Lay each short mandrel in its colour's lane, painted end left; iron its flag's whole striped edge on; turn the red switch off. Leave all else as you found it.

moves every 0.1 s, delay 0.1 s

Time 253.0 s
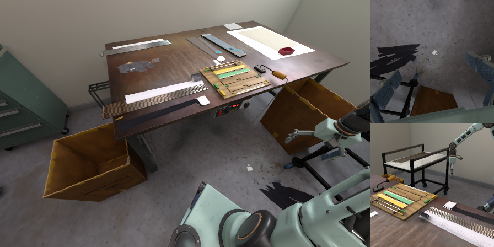C554 R639633310501600500419500559138e583511266 E536554

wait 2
R497501501500501501500
R493502503499502502500
R489504506498503502500e503502501
R484505508497505503500e505503500
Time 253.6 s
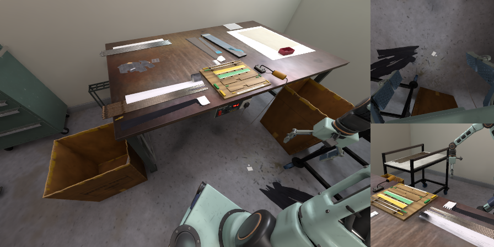C554 R636634312499600499421499561138e584512267 E536554

R480505510497506504500e506504501
R477505512496507504500e507505502
R474505512495508504500e508505503
R471504513495509505500e509506503
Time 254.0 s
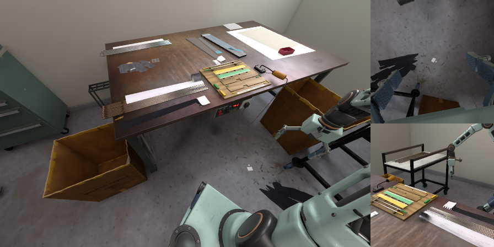C554 R626636317492599493428499570138e587514268 E536554

R469503514494511504500e510507502
R467501514493512503500e510508501
R467498514493512503500e511508501
R468495515493513501500e512508501
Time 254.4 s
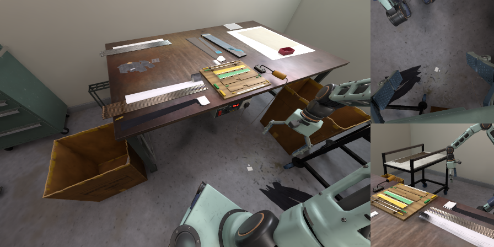C554 R612636323486598486441503581138e591517269 E536554

R468493515493515500500e513509500
R470490515494515499500e512509499
R473486515495516497500e513510498
R476483515495517495500e513510497
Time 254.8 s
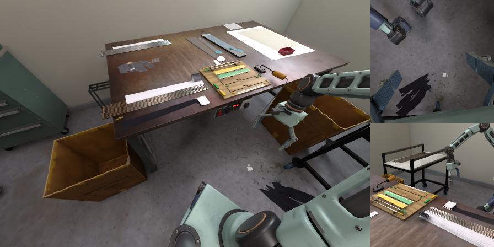C554 R599632330485597480461513591138e596521269 E536554

R479480514496517495500e513509497
R481477514498518494500e513509496
R485475514499519493500e513509495
R488473514500520493500e513509495
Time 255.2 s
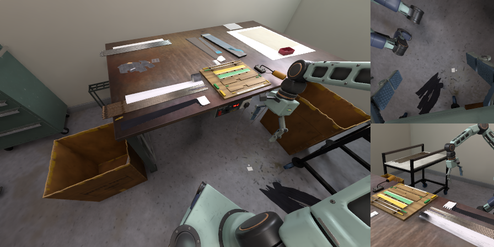C554 R591622336489597480489519598138e601525267 E536554

R492471513502520493500e512509494
R494470512503520493500e511508493
R496470511503520494500e510508494
R499471509504519495500e510507494
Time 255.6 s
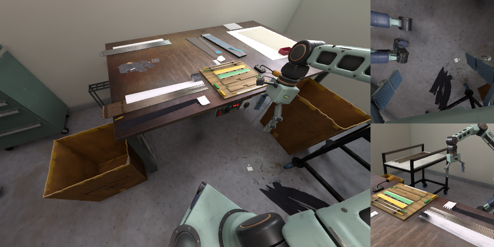C554 R588609341494599487521514597138e606528264 E536554

R501472507504518495500e509507493
R502474506504517496500e508506494
R503476505504516497500e507506495
R503479504504514497500e506505495
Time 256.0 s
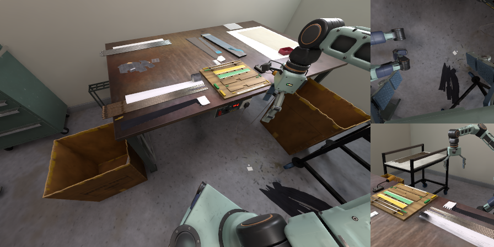C554 R589597344498600495546506589138e609530261 E536554

R502483503504511498500e505504496
R502487502503509498500e504503497
R502491501502506499500e502502498
R501495500501503500500e501501499
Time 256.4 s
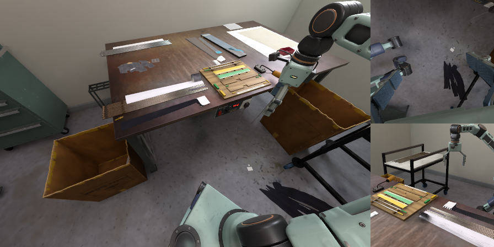C554 R590591345500600500558500581138e611531260 E536554

R501498500
hold
hold
hold
B503498503
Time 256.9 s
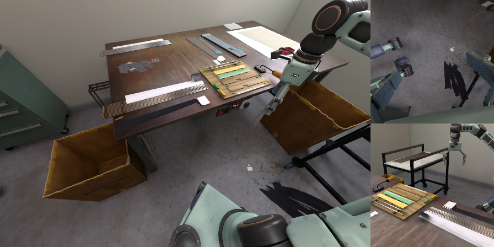C554 R590590345500600500559500581138e611532260 E536554

B508495509
B514491516
B520487522
B525484528
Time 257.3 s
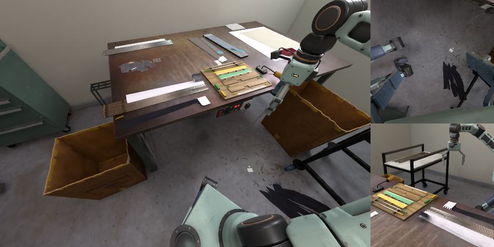C554 R590590345500600500559500581138e612532261 E536554

B530481534
B535478539
B540475545
B545473550
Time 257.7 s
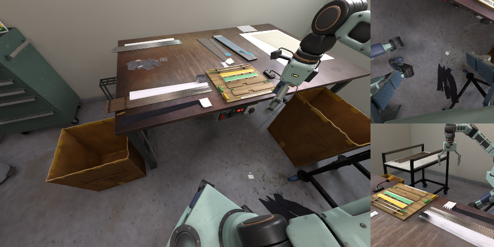C554 R590590345500600500559500581138e613531262 E536554

B548471554
B551469557
B554468560
B556467561
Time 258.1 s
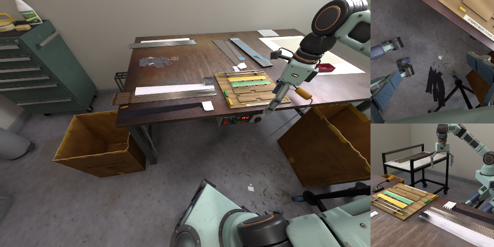C554 R590590345500600500559500581138e613532263 E536554

B558466563
B559465565
B558466565
B559466566
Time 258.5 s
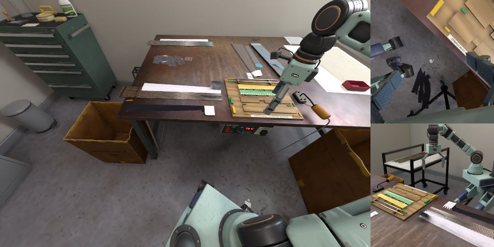C554 R590590345500600500559500581138e614532263 E536554

B559466565
B556467562
B555467561
B552469558
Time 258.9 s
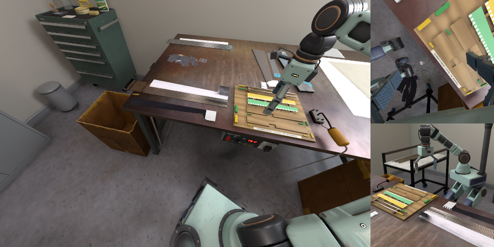C554 R590590345500600500559500581138e613532262 E536554

B550470555
B545473550
B541475546
B537477542
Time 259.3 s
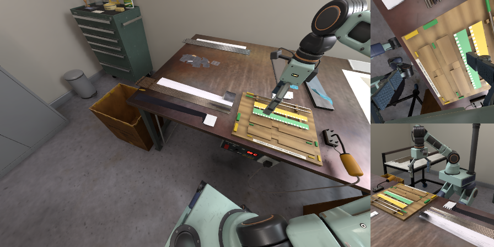C554 R590590345500600500559500581138e613532262 E536554

B532480537
B527483531
B522486524
B516489518
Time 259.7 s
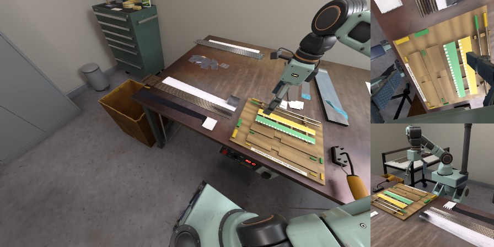C554 R590590345500600500559500581138e612532261 E536554

B510493511
B504497505
hold
hold
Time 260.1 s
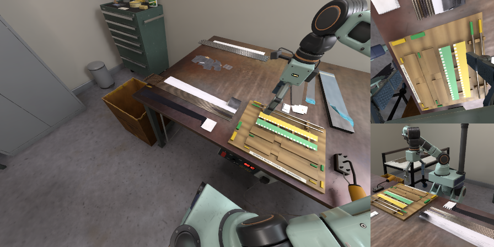C554 R590590345500600500559500581138e611532260 E536554

hold
hold
E495500
E476498
E445496
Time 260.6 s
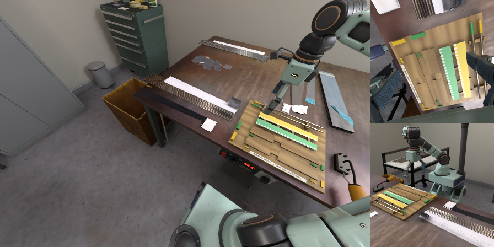C554 R589590346500600500558500582138e611532261 E535554

E411493
E384491
E369490
E368490
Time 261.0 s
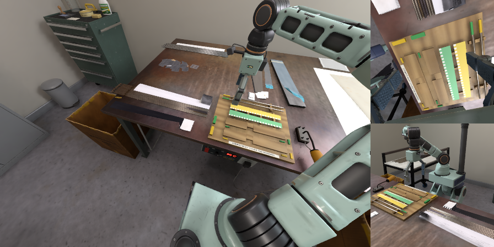C552 R540591370500600500523500597138e592532300 E513552

E382491
E409493
E444496
hold
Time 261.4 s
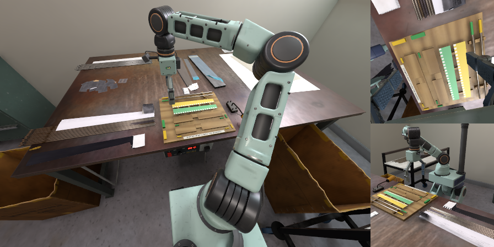C550 R471591373500600500475500597138e550533335 E485550

hold
hold
hold
hold
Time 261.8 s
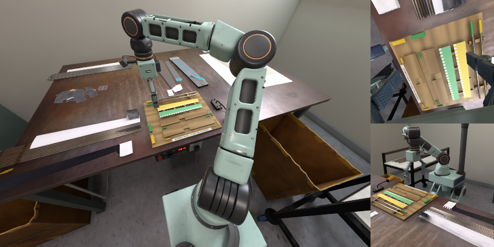C550 R462591370500600500469500595138e543533337 E482550

hold
R504508512500500500460
R510517527500499500460
R515526541500499500460e503520513
R518531549500499500460e502525516
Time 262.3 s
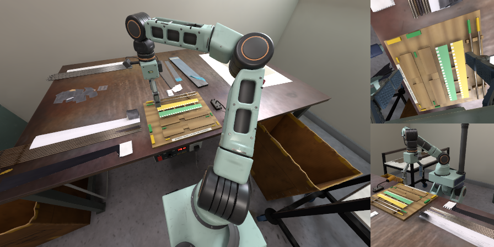C550 R465596378500600500468500595125e544538341 E482550

R519534552501499500460e499526517
R519535554501499500460e496527516
R519534554501499500460e493528516
R518531550501499500460e491526514
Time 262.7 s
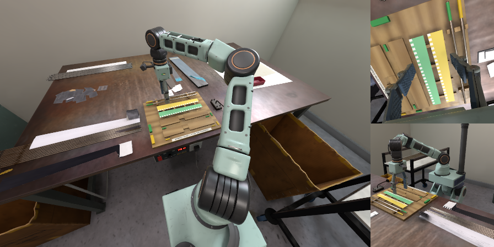C550 R473611401500600499467501594069e542550348 E482550

R515526540502500500460e491520511
R510518527502500500472e493514507
R505508514
R501502505
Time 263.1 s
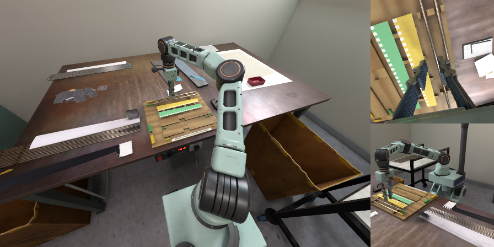C550 R479620417500600500467500594019e539557352 E482550

hold
hold
R500508500
R500515500
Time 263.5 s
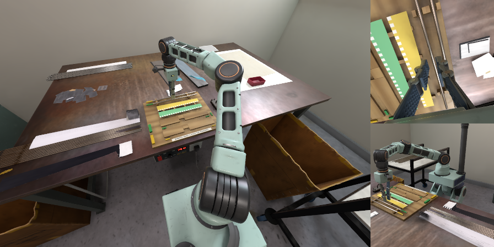C550 R479621417500600501467499594019e539557352 E482550

R500518500
R500515500
R500508500
hold
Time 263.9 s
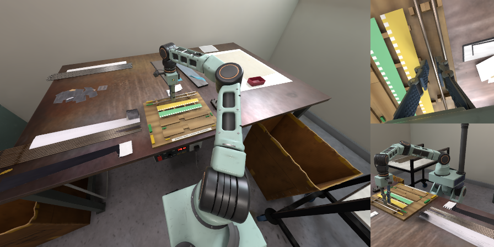C550 R479628417500600501467499594019e540559352 E482550

R500500500
R499500500500500500481
hold
hold
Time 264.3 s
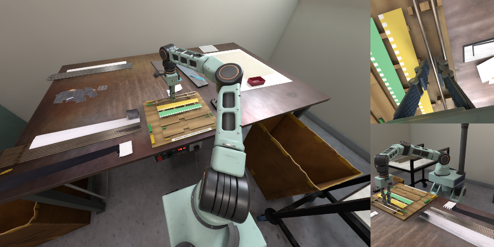C550 R479628417500600501467499594012e540559352 E482550

hold
hold
hold
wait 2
R501486499e500496499
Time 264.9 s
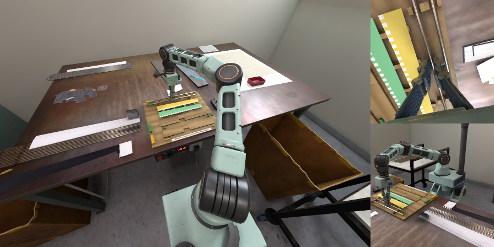C550 R479628417500600501467499594008e540559352 E482550

R502474495e503489496
R508475479e518482490
R514484461e535480483
R520491448e545480477
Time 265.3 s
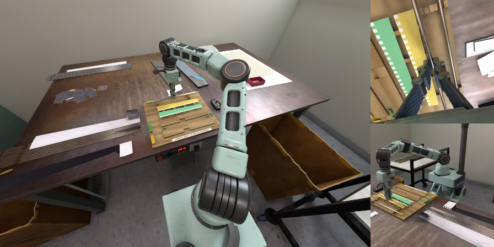C550 R482619408500600502467498594008e548552348 E482550

R521496443e545482474
R522499441e543484471
R522500440e539485470
R521501445499500500500e534488471
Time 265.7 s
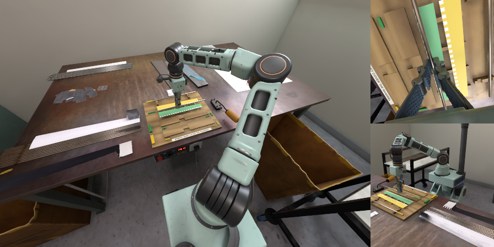C550 R492619383500600502467498594008e567545335 E482550

R518504452e528492475
R511512471e516500487
R504518488e506506499
R500514498
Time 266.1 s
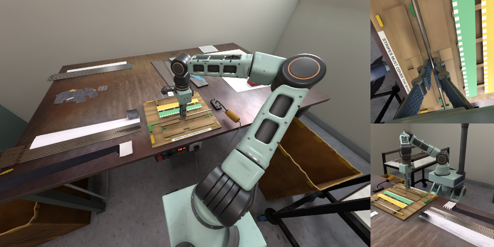C550 R497624369500600501467499594008e575544328 E482550

hold
R500500500
hold
R500501500
R500506500
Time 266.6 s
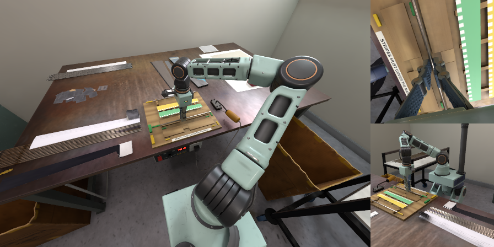C550 R497625369500600501467499594008e575544329 E482550

R500511500
R500512500
R500510500
R500505500
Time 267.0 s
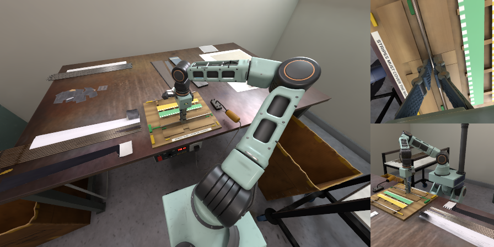C550 R497630369500600501467499594008e575546330 E482550

R500502500500500500510
R500500500500500500507
hold
hold
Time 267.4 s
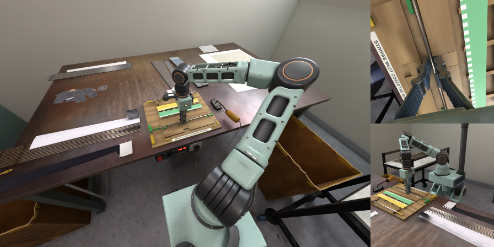C550 R497631369500600501467499594015e575546330 E482550

hold
hold
R500486500e500497497
R499473503500500500504e498492496
R494472517e489493504
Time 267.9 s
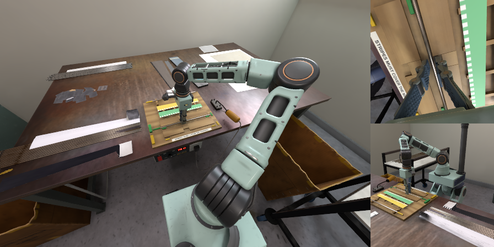C550 R497626369500600501467499594015e575544329 E482550

R488481534e478500517
R482492549e469508527
R479499558e461514532
R477503562e457518532
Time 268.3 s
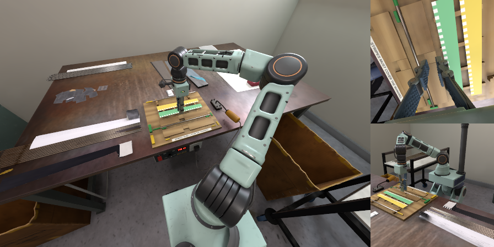C550 R491619386500600500467500594019e562547339 E482550

R477503563e452519531
R478503562e450520527
R479503558502500499500e446520523
R483502546e452517516
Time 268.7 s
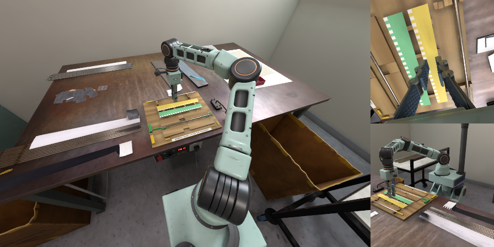C550 R481620413500600500467500594019e540556351 E482550

R489502531
R496501517
hold
hold
